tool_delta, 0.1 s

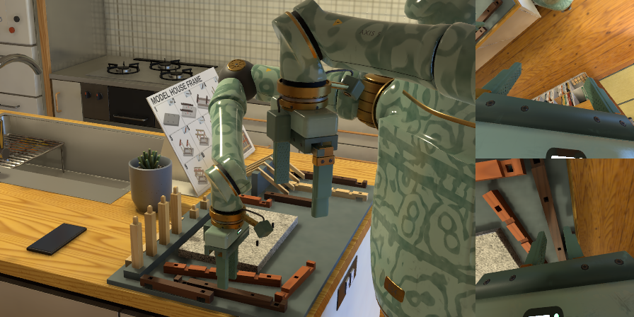R -16 675 1158, -1 100 0, -40 0 -92, 31. L 87 353 837, 0 100 0, 35 0 -94, 110. Base. Camera 732, 0 34 94, 100 -1 0

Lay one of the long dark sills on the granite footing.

R501500503 L500500500 B500500500
